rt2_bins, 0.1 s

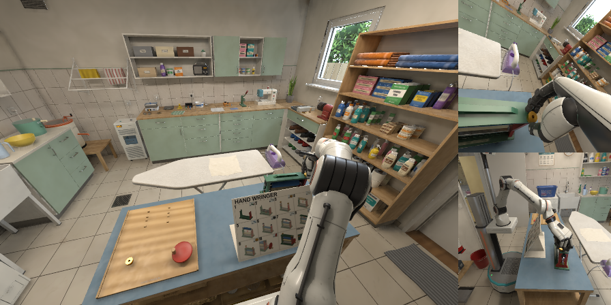R 646 -489 206, -1 0 -100, 82 -57 -1, 20, tips 12 46 176, 41 82 177, 17 92 178, -14 60 86, -31 58 78. Base. Camera 30 135 816, 83 -18 -53, -21 -98 0

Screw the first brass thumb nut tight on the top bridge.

0 128 128 128 128 128 128 249 129 128 128 127 130 128 128 127 127 128 128 128 128 128 128 128 128 128
